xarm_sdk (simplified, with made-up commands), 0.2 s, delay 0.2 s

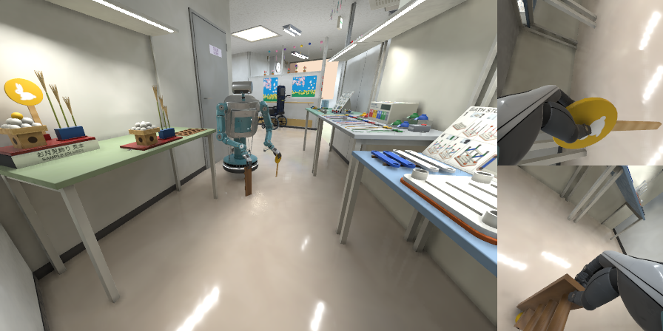R 531 -47 336, 2 -6 -100, 97 26 0, 7, tips 15 32 125, 22 53 125, 5 55 125. L 338 381 337, -22 43 -88, -87 -49 -2, 4, tips 15 -35 124, 21 -53 126, 4 -54 125. Base. Camera 2182 -538 1036, -89 27 -37, 29 96 -1
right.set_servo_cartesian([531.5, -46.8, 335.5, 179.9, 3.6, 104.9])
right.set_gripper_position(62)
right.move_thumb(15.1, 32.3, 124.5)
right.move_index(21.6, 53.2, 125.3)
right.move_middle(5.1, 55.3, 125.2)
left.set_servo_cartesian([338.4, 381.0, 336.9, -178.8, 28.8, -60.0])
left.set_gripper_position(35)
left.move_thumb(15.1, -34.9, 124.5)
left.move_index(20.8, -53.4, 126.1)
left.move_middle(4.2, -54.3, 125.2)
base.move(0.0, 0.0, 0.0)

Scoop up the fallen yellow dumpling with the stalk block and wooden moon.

right.set_servo_cartesian([531.5, -46.7, 336.3, 180.0, 3.6, 104.9])
right.set_gripper_position(0)
right.move_thumb(17.7, 51.6, 118.3)
right.move_index(20.3, 41.9, 120.4)
right.move_middle(5.1, 49.5, 122.5)
left.set_servo_cartesian([338.5, 380.9, 337.0, -178.9, 28.8, -60.0])
left.set_gripper_position(0)
left.move_thumb(15.4, -49.9, 119.5)
left.move_index(20.1, -43.3, 122.3)
left.move_middle(4.0, -49.0, 122.9)
base.move(-1.1, -1.1, 0.0)
